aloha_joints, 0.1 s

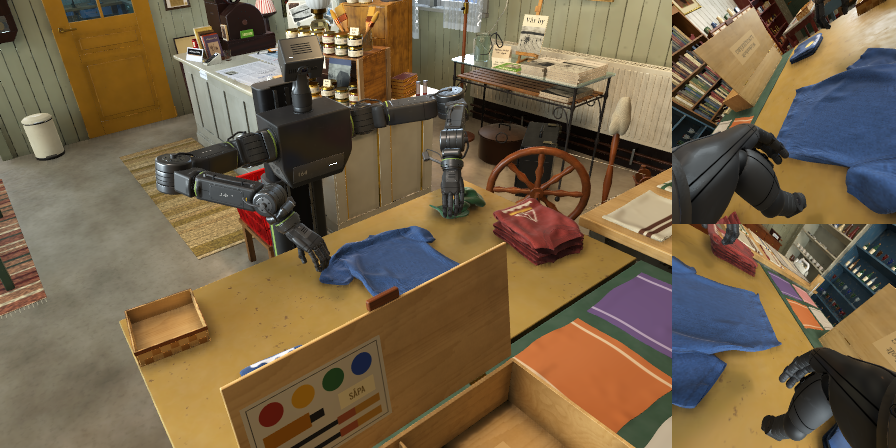R joints 117 65 -119 110 93 -45 10, 524 -246 128, 0 0 -100, 83 56 0, 44, tips 13 11 104, 17 67 105, 4 68 105, -10 68 102, -23 69 92. L joints 105 62 -105 110 91 -49 8, 526 205 127, 0 0 -100, -76 64 0, 45, tips 12 -10 104, 17 -68 106, 4 -68 105, -11 -67 103, -23 -69 91. Torso joints 626. Base. Camera 1507 -702 888, -75 41 -52, 51 85 -8
[1.826, 1.082, -1.826, 1.912, 1.582, -0.859, 0.147, 0.56, 0.012, -0.010, 0.104, 0.017, -0.068, 0.106, 0.004, -0.068, 0.105, -0.011, -0.067, 0.103, -0.023, -0.069, 0.091, 2.035, 1.140, -2.077, 1.913, 1.624, -0.794, 0.167, 0.54, 0.013, 0.011, 0.104, 0.017, 0.067, 0.105, 0.004, 0.068, 0.105, -0.010, 0.068, 0.102, -0.023, 0.069, 0.092, 0.626, 0.000, 0.000, 0.000]

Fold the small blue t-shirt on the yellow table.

[1.823, 1.071, -1.827, 1.898, 1.579, -0.857, 0.154, 0.59, 0.012, -0.008, 0.105, 0.017, -0.070, 0.106, 0.004, -0.070, 0.105, -0.011, -0.070, 0.103, -0.023, -0.072, 0.091, 2.045, 1.124, -2.092, 1.931, 1.617, -0.778, 0.174, 0.59, 0.013, 0.008, 0.104, 0.017, 0.070, 0.105, 0.004, 0.070, 0.105, -0.010, 0.070, 0.102, -0.023, 0.072, 0.092, 0.626, 0.000, 0.000, 0.000]
